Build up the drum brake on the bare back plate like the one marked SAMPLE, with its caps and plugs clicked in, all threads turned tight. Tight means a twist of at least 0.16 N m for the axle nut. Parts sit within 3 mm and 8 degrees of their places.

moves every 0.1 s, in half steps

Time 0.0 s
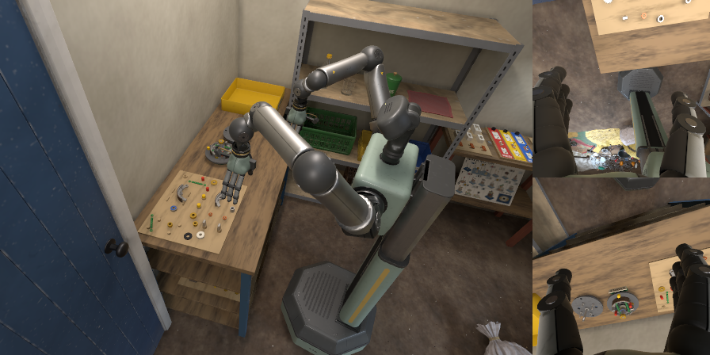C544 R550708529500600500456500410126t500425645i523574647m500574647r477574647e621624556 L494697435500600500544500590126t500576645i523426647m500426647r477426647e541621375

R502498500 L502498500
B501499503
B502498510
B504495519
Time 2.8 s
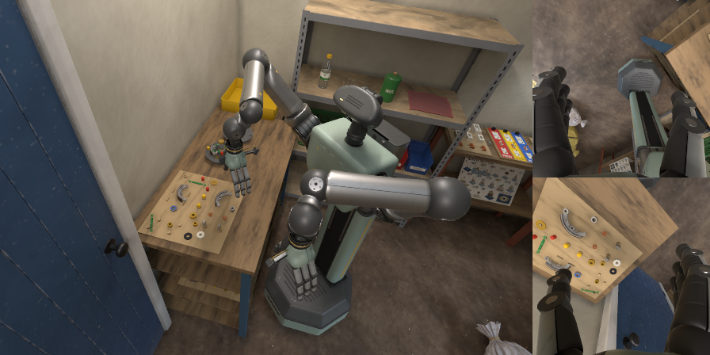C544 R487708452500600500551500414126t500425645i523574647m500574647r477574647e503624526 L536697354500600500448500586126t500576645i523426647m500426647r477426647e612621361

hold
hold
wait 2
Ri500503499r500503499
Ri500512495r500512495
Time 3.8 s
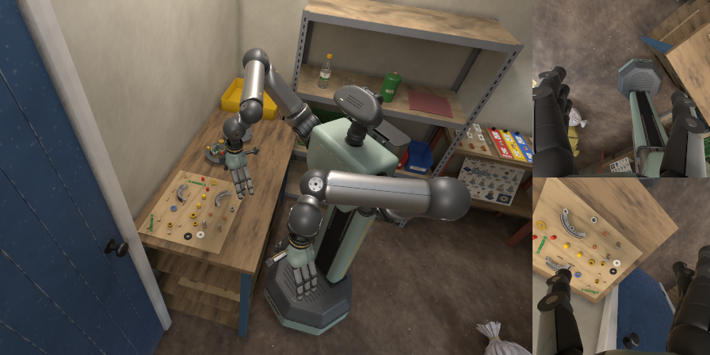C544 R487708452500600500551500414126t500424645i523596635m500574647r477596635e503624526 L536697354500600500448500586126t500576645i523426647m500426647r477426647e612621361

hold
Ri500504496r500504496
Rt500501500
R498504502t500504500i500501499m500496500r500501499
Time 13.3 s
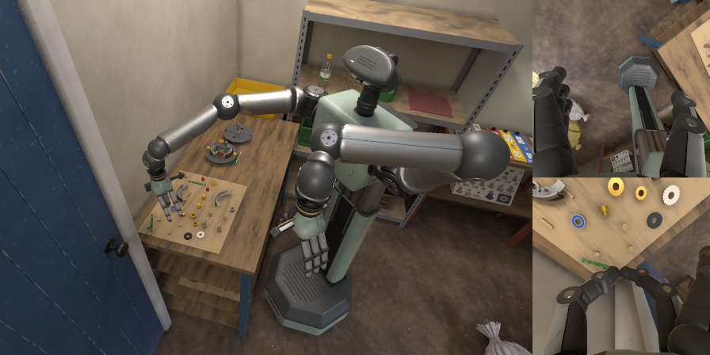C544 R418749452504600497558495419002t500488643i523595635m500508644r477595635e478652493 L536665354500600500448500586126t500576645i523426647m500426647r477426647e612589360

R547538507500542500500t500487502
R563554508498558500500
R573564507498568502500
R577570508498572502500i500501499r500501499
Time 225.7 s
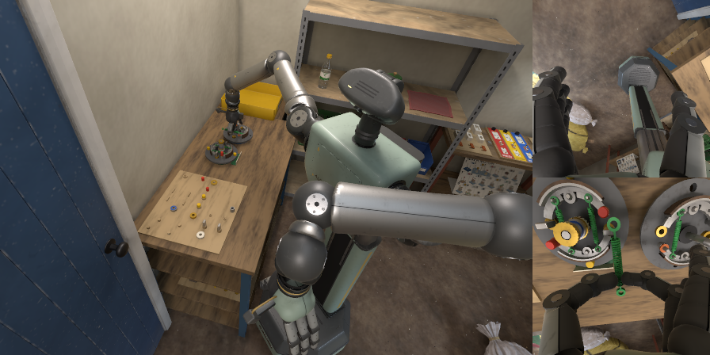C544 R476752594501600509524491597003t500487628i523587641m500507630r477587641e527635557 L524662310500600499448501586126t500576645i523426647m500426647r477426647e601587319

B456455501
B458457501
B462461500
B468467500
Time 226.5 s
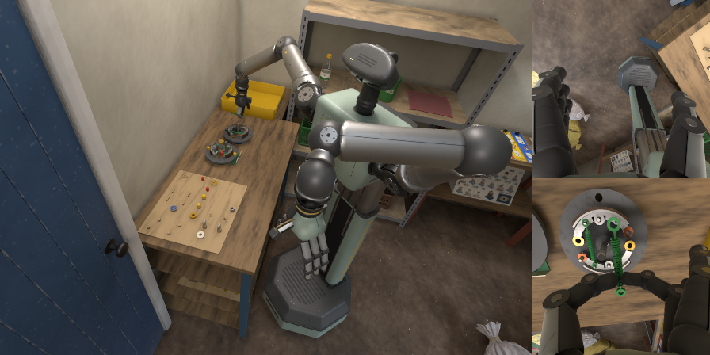C544 R485752636501600509523491597003t500487628i523587641m500507630r477587641e536634595 L535662351500600499448501585126t500576645i523426647m500426647r477426647e610587357

hold
hold
hold
hold
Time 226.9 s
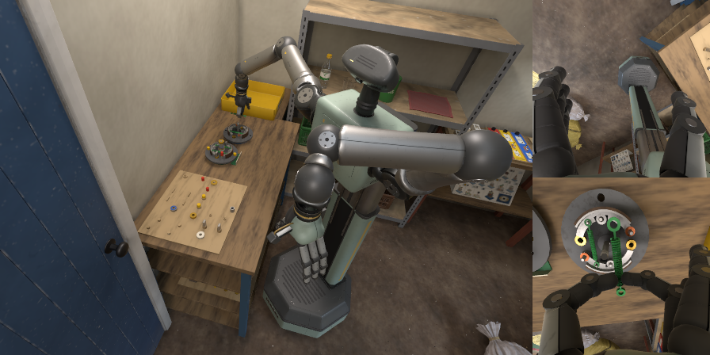C544 R485752634501600509523491597003t500487628i523587641m500507630r477587641e536635594 L534663349500600500448500585126t500576645i523426647m500426647r477426647e610587357

hold
hold
hold
hold
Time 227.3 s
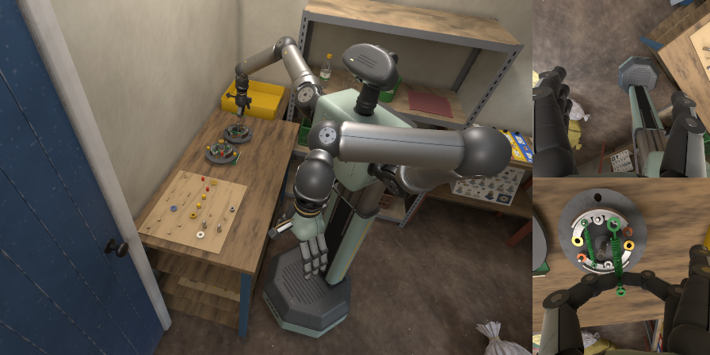C544 R485752635501600509523491597003t500487628i523587641m500507630r477587641e536635595 L534662351500600499448501585126t500576645i523426647m500426647r477426647e610587358

hold
R504502500
R506510502e490500497
R508524499e484502495
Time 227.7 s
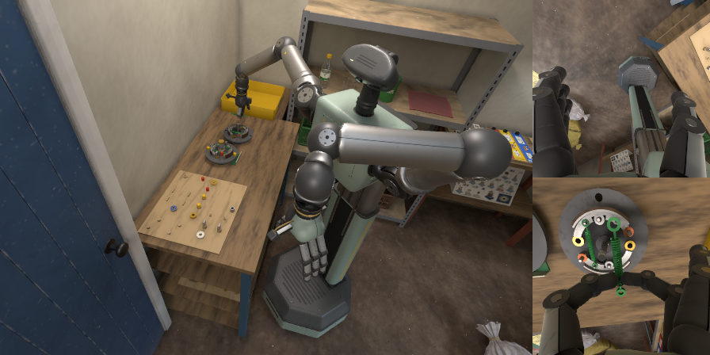C544 R485753635501600509523491597003t500487628i523587641m500507630r477587641e535635594 L534662351500600500448500585126t500576645i523426647m500426647r477426647e610587358

R510536499
R508546499500502500500
R506554500
R504550500
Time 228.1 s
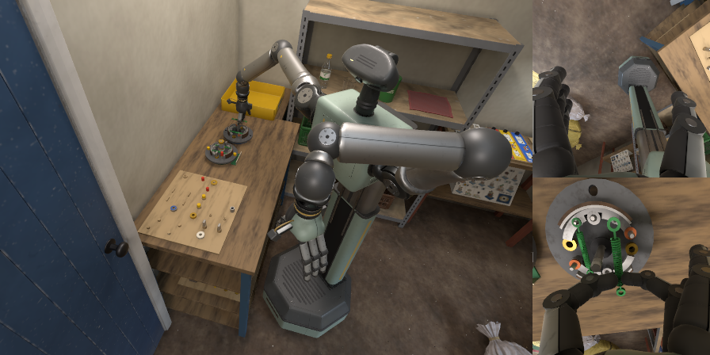C544 R486764635502600509524491597003t500487628i523587641m500507630r477587641e531640594 L534662351500600499448500585126t500576645i523426647m500426647r477426647e610587358

R502540498
R504526500
R504514500
hold
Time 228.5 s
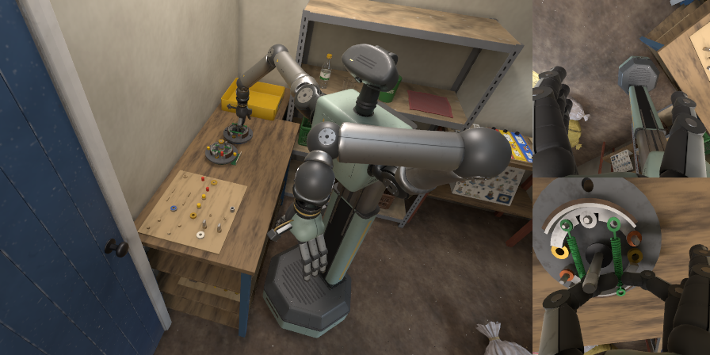C544 R486771635501600509524491597003t500487628i523587641m500507630r477587641e528644593 L534662351500600499448501585126t500576645i523426647m500426647r477426647e610587358

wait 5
R504498500
hold
hold
hold
R502502502
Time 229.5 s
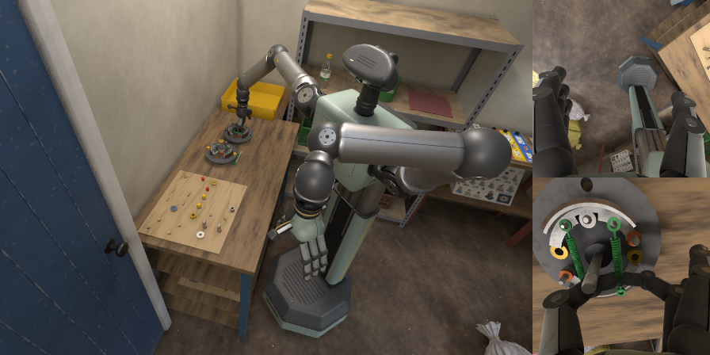C544 R487771635501600509524491597003t500487628i523587641m500507630r477587641e528644593 L534662351500600499448501585126t500576645i523426647m500426647r477426647e610587358

R502506502498502498500
R502506500
R502506498
R502504500
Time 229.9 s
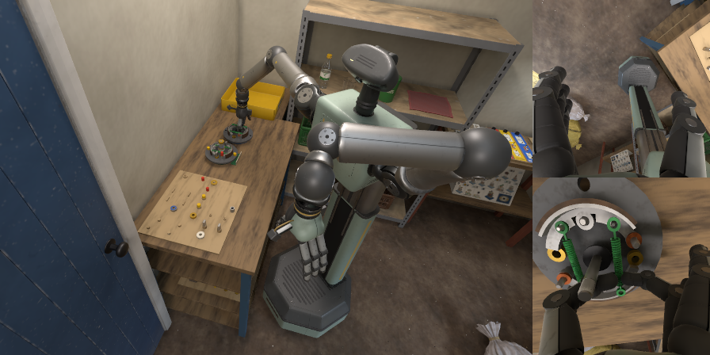C544 R487772636502600508525492597003t500487628i523587641m500507630r477587641e526645593 L534662351500600499448501585126t500576645i523426647m500426647r477426647e610587358

R502504500
R504502500
R504502498
hold
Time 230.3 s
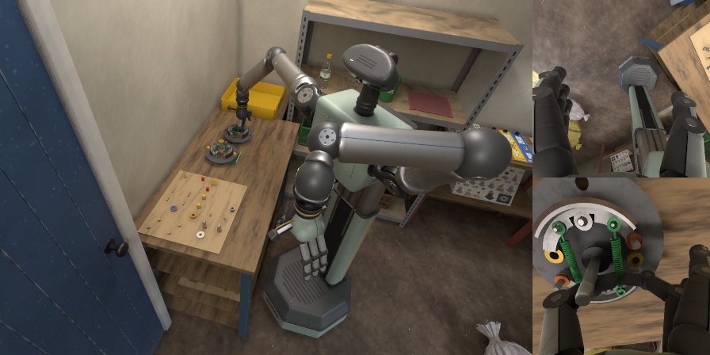C544 R487773636502600508525491597003t500487628i523587641m500507630r477587641e526646593 L534662351500600499448500585126t500576645i523426647m500426647r477426647e610587358

hold
hold
R502502500
R502506500500500498500
R502506498
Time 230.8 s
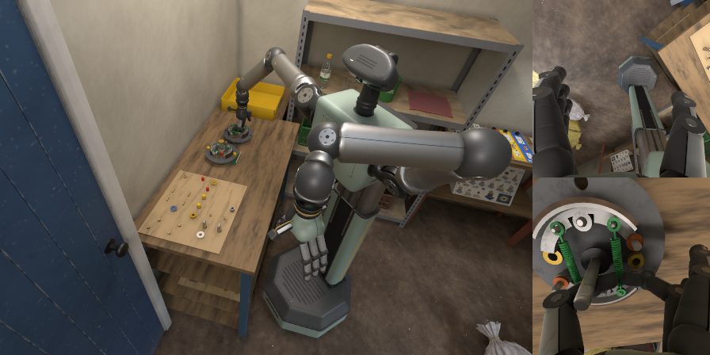C544 R487775636503600508525491597003t500487628i523587641m500507630r477587641e525647593 L534662351500600499448500585126t500576645i523426647m500426647r477426647e610587358

R502504500
R502502502
R504502500r500503498
Rt500501500m500499500r500501499
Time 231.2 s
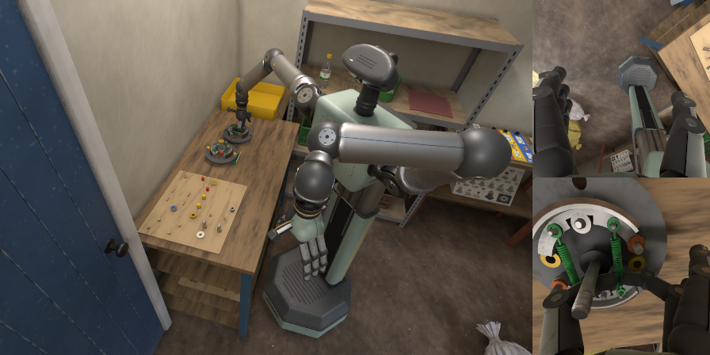C544 R487776636503600508525491597003t500487628i523587641m500507630r477587641e524648592 L534662351500600499448501585126t500576645i523426647m500426647r477426647e610587358

Rt500499500m500501500r500501500
hold
Rt500498500m500501500
Rt500498500m500502500
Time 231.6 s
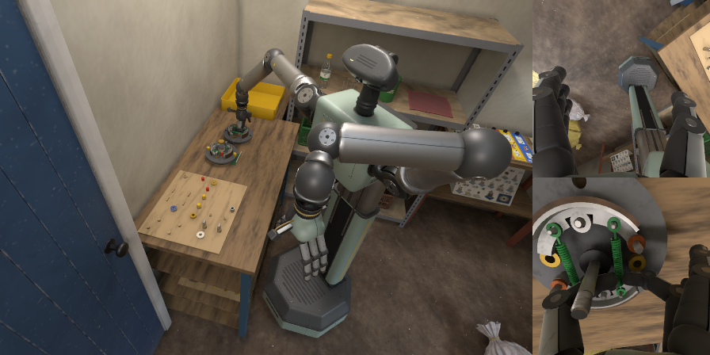C544 R487776636503600508525491597005t500486628i523587641m500508630r477587641e524648592 L534662351500600499448500585126t500576645i523426647m500426647r477426647e610587358

Rt500496500i500501499m500504500
Rt500496500i500503498m500506500r500502499
Rt500497500i500509494m500506500r500509494
Rt500499500i500512492r500510493
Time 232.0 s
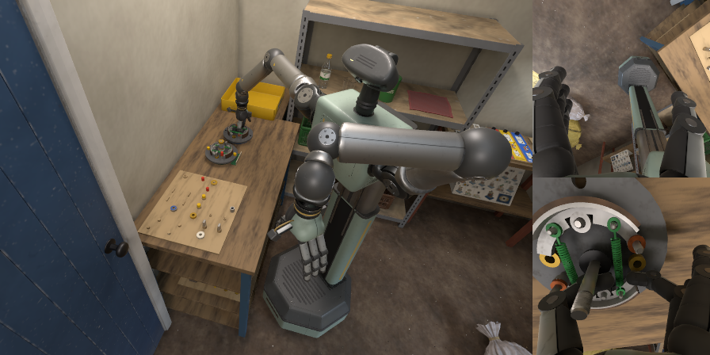C544 R487776636503600508525491597013t500483628i523589639m500513630r477590639e524648592 L534662351500600499448501585126t500576645i523426647m500426647r477426647e610587358

Ri500510492r500510492
Ri500507494r500508494
hold
Rt500500501i500503498r500504497
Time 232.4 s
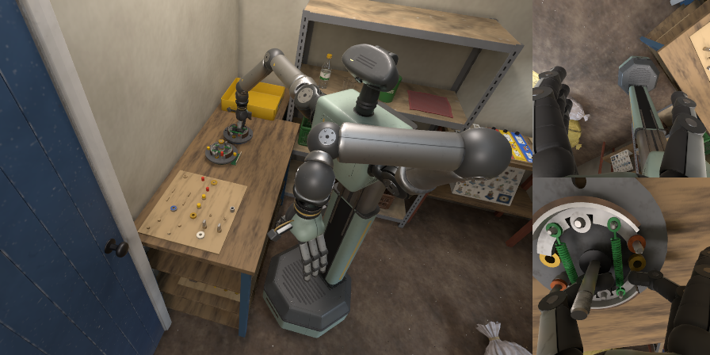C544 R487776636503600508525491597015t500482628i523597634m500516630r477600631e524648592 L534662351500600499448501585126t500576645i523426647m500426647r477426647e610587358

hold
Ri500504497
Ri500504496
hold
R502492500i500503497
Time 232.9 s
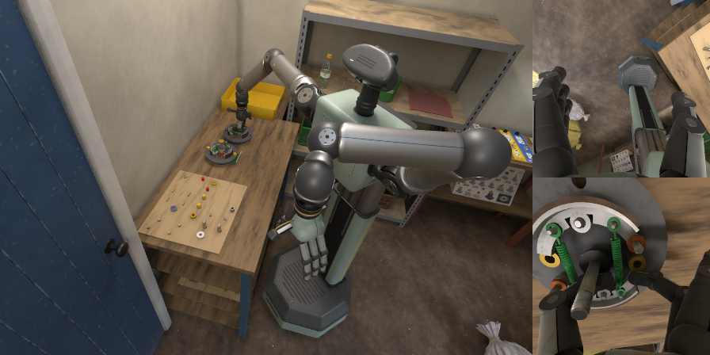C544 R487776636503600508525491597016t500482629i523600632m500516630r477602629e524648592 L534662351500600499448501585126t500576645i523426647m500426647r477426647e610587358

R502482500
R502464500
R502446498t500498500m500502500
R504436498t500495500m500505500e533466508
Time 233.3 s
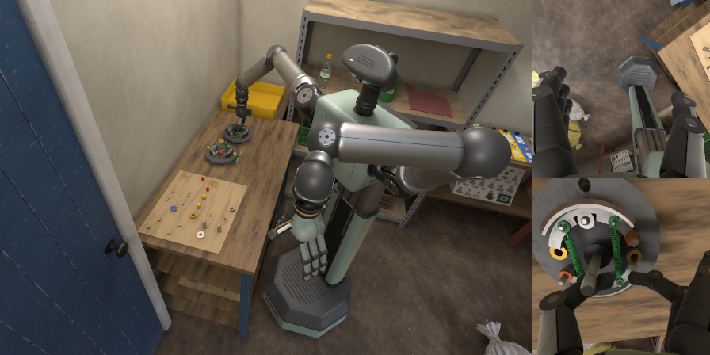C544 R487769636503600508525491596016t500482629i523600632m500516630r477602629e527643593 L534662351500600499448501585126t500576645i523426647m500426647r477426647e610587358

R504436500t500492500i500504496m500509500
R502448498t500489500m500511500
R502466494t500489501m500510500
R499484482500502500500m500507500
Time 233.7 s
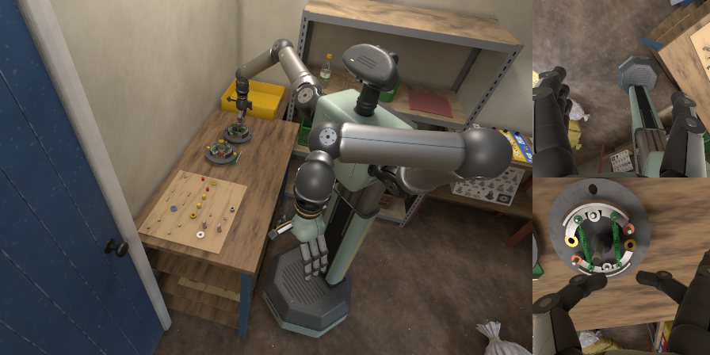C544 R487758635503600508525491596036t500473629i523600632m500526631r477602629e532637594 L534662351500600499448500585126t500576645i523426647m500426647r477426647e610587358

R496494466500506500500
R492496444500510500500t500498499
R488496421498514500500
R483498397498518500500
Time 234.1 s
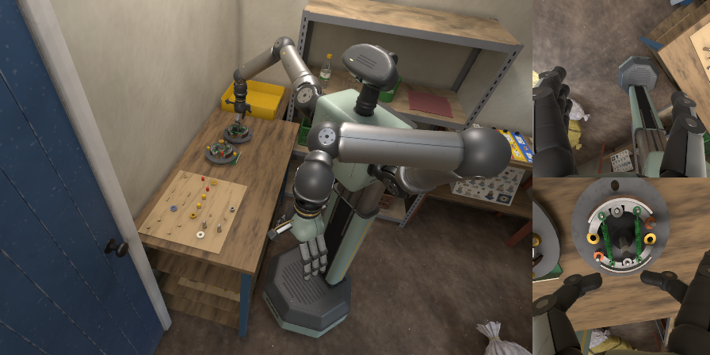C544 R485757626504600508530491595044t500469629i523600632m500530631r477602629e534635594 L534662351500600499448501585126t500576645i523426647m500426647r477426647e610587358

R482498385500522500500e502506502
R481498379500526500500e496514502
R479498377498530502500e488520501
R479500377498534500500e478522498
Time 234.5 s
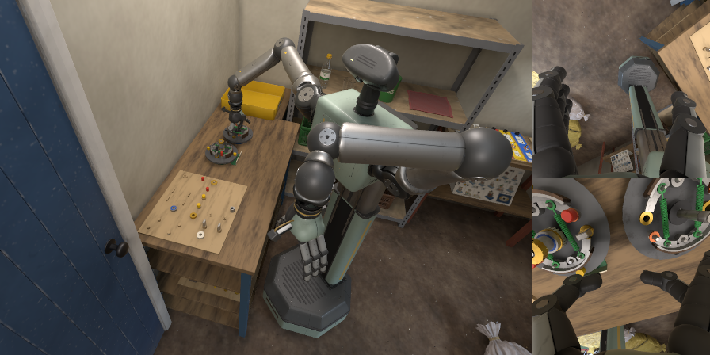C544 R480758597504600507550492586044t500469629i523600632m500530631r477602629e534637594 L534662350500600499448501585126t500576645i523426647m500426647r477426647e610587358

R481500377498536500500e468530494
R479498375500538500500e461536493
R479498375500540500500
R481498377498538500500
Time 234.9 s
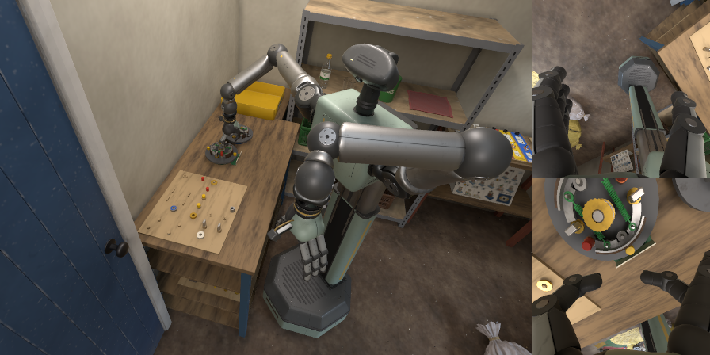C544 R475758573505600505570493571044t500469629i523600632m500530631r477602629e526644593 L534662351500600499448501585126t500576645i523426647m500426647r477426647e610587358

R481498377498538500500
R481498379500538500500
R481498377500538502500
R479498375500540502500
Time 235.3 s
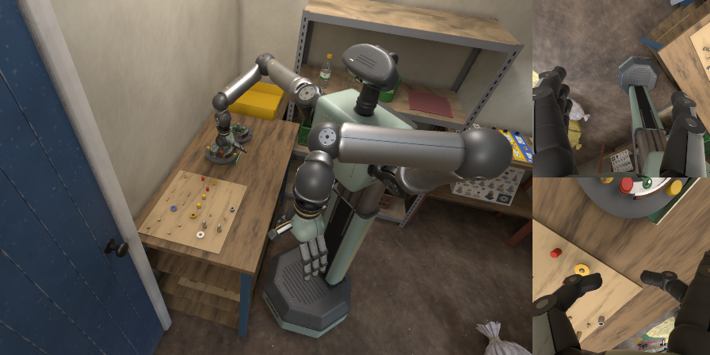C544 R470758545505600503587494548044t500469629i523600632m500530631r477602629e512654586 L534662351500600499448501585126t500576645i523426647m500426647r477426647e610587358

R479498377500540500500
R481498377498538500500
R481500375500538502500
R481500377500538500500e428536417
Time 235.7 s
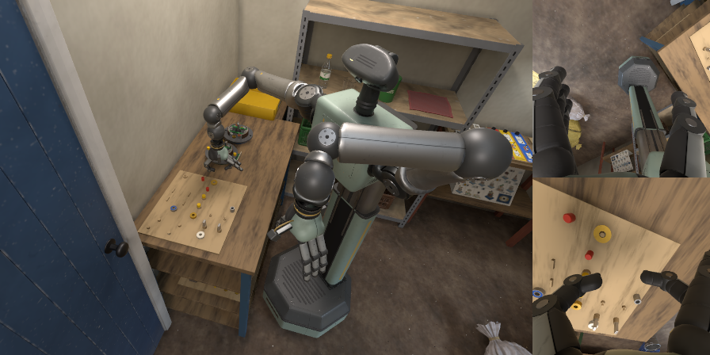C544 R466759517505600501598495521044t500469629i523600632m500530631r477602629e497665572 L534662351500600499448501585126t500576645i523426647m500426647r477426647e610587358

R481498373500540500500e427512409
R481496375500538502500e429494399
R481498375500538502500e434482392
R483504379500536500500e442474386
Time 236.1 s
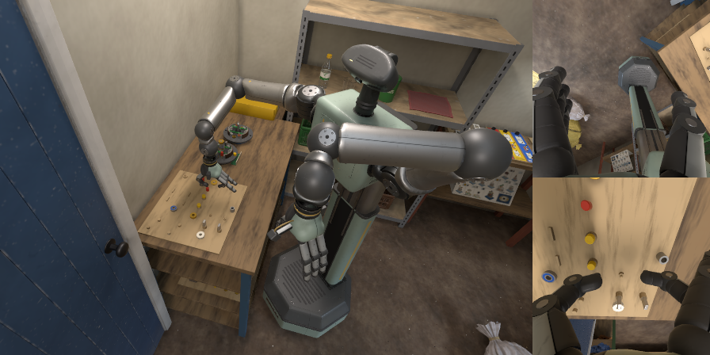C544 R461759489504600500600496492044t500469629i523600632m500530631r477602629e482665551 L534662351500600499448501585126t500576645i523426647m500426647r477426647e610587358

R481512379500534500500e451476379
R479526379500530502500e463494374
R482540383500526502500
R484556391500522500500
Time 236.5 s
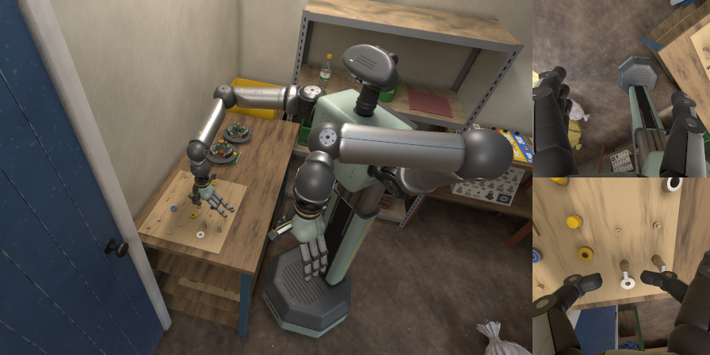C544 R456765459503600500594497465044t500469629i523600632m500530631r477602629e474664524 L534662350500600499448500585126t500576645i523426647m500426647r477426647e611587358

R485564405500518500500
R491558428500512502500
R495546454498506502500
R498530478
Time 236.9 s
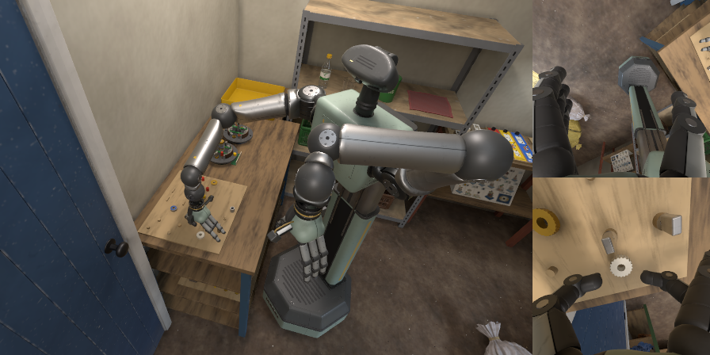C544 R453777443503600500590497456044t500469629i523600632m500530631r477602629e475672504 L534663350500600500448500585126t500576645i523426647m500426647r477426647e611587358

R499516492498502502500
hold
R502502502500500500500
hold
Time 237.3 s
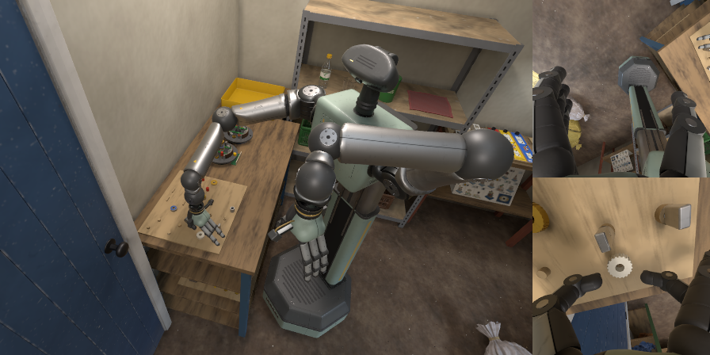C544 R453780441503600500589497455044t500469629i523600632m500530631r477602629e475674502 L534662350500600500448500585126t500576645i523426647m500426647r477426647e611587358

hold
hold
hold
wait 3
R500498502
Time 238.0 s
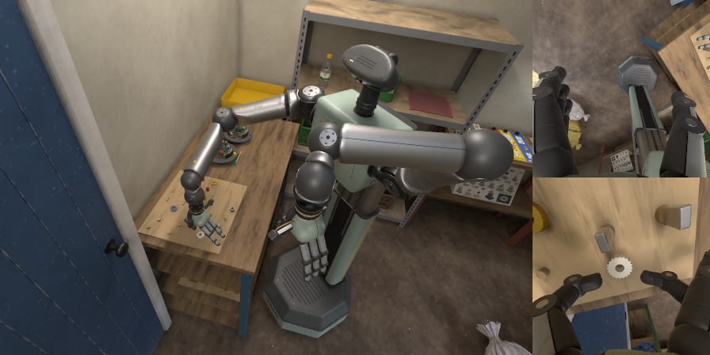C544 R453781441503600500589497455044t500469629i523600632m500530631r477602629e475674502 L534662350500600500448500585126t500576645i523426647m500426647r477426647e611587358

hold
R502498502
hold
hold
R502504500
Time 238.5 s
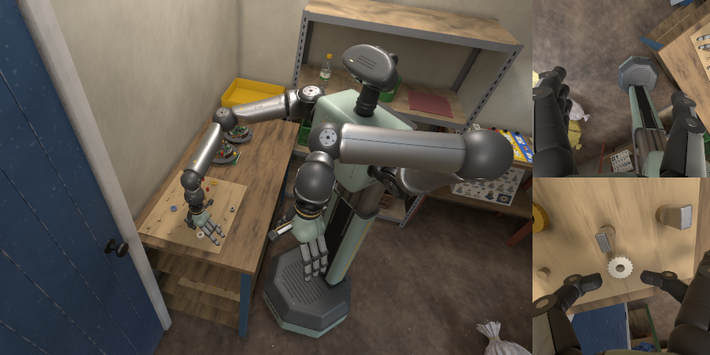C544 R453781441503600500589497455044t500469629i523600632m500530631r477602629e475674502 L534662350500600500448500585126t500576645i523426647m500426647r477426647e611587358

R502512500
R502518500
R500520500498500502500
R502520500
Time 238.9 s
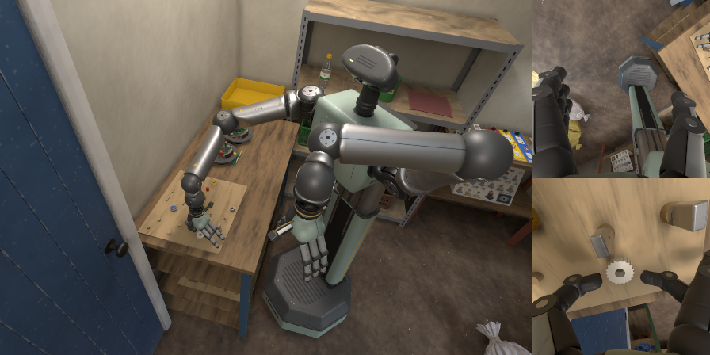C544 R453785441502600499589498455044t500469629i523600632m500530631r477602629e476676501 L534662350500600500448500585126t500576645i523426647m500426647r477426647e611587358

R502518502500500500500
R502512502
R502506500
hold
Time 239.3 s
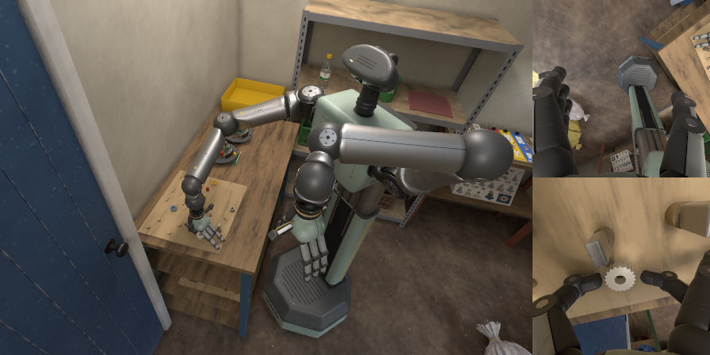C544 R453788441503600499590497455044t500469629i523600632m500530631r477602629e477678500 L534662350500600500448500585126t500576645i523426647m500426647r477426647e611587358

R502500502
Rt500503500i500503497m500498500
Rt500507500m500495500
hold
Ri500503497m500495500
